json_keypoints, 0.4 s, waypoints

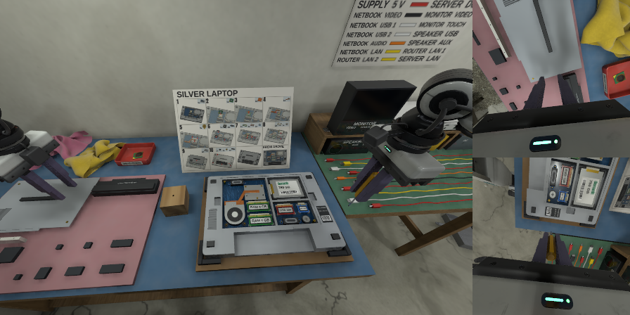R 398 -315 963, 0 0 -100, 100 5 0, 17. L 442 503 914, -1 -1 -100, 99 -11 -1, 34. Base. Head 0 45. Camera 151 0 1337, 71 0 -71, 0 -100 0
{"right": {"points": [397.6, -315.5, 1083.3, 379.2, -316.1, 963.3, 416.1, -314.1, 963.3]}, "left": {"points": [443.0, 503.5, 1034.1, 469.0, 499.9, 914.0, 415.6, 505.6, 914.2]}, "base": [0.0, 0.0, 0.000], "head": [-0.001, 0.785]}

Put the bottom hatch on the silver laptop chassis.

{"right": {"points": [397.7, -315.4, 1083.4, 387.7, -315.6, 963.4, 407.7, -314.5, 963.4]}, "left": {"points": [454.3, 629.9, 1021.9, 481.4, 631.0, 902.0, 427.7, 628.4, 901.9]}}
